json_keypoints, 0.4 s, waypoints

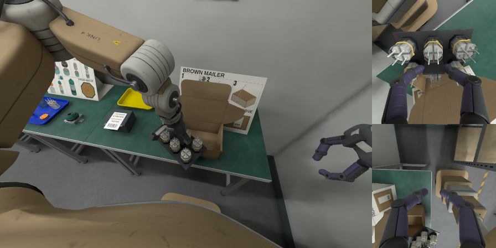R 293 -332 247, 0 0 -100, -100 0 0, 24, tips 0 -21 146, 0 20 147. L 344 91 174, 17 -11 -98, 54 84 0, 37, tips 0 27 145, 0 -27 146. Base. Head 12 52. Camera 93 14 591, 60 13 -79, 21 -98 0
{"right": {"points": [292.7, -331.8, 367.1, 315.2, -331.7, 247.2, 271.1, -331.5, 247.1], "thumb": [0.0, -20.8, 146.1], "index": [0.0, 19.9, 146.6]}, "left": {"points": [323.7, 104.0, 291.5, 359.7, 114.7, 174.0, 328.9, 66.6, 174.0], "thumb": [0.0, 26.8, 145.3], "index": [0.0, -26.9, 145.9]}, "base": [0.0, 0.0, 0.000], "head": [0.209, 0.908]}

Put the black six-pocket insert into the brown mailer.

{"right": {"points": [292.7, -331.8, 367.1, 315.5, -331.8, 247.2, 270.9, -331.6, 247.0], "thumb": [0.0, -21.0, 145.9], "index": [0.0, 20.2, 146.7]}, "left": {"points": [390.2, 36.0, 289.3, 417.1, 55.0, 171.9, 413.2, 12.6, 171.9], "thumb": [0.0, -0.6, 134.4], "index": [0.0, 12.2, 127.9]}, "base": [-0.2, -0.2, 0.000], "head": [0.208, 0.906]}
